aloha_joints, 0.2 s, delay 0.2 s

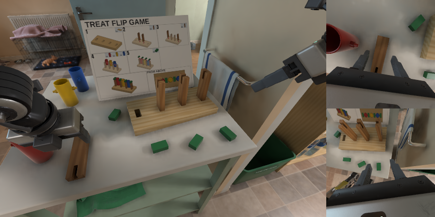R joints 68 82 -40 127 -84 80 15, 400 -274 194, 49 30 -82, 52 -86 0, 52. L joints 80 60 -76 137 -108 95 85, 366 210 62, 31 5 -95, 19 -98 0, 62. Torso joints 346. Base. Camera 123 -7 377, 74 -6 -67, -9 -100 0
[1.390, 1.050, -1.333, 2.386, -1.893, 1.664, 1.477, 0.56, 1.182, 1.426, -0.695, 2.222, -1.467, 1.402, 0.264, 0.47, 0.346, 0.000, 0.000, 0.000]

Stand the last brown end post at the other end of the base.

[1.372, 1.048, -1.343, 2.381, -1.919, 1.653, 1.479, 0.56, 1.183, 1.425, -0.695, 2.222, -1.468, 1.403, 0.264, 0.47, 0.346, 0.000, 0.000, 0.000]
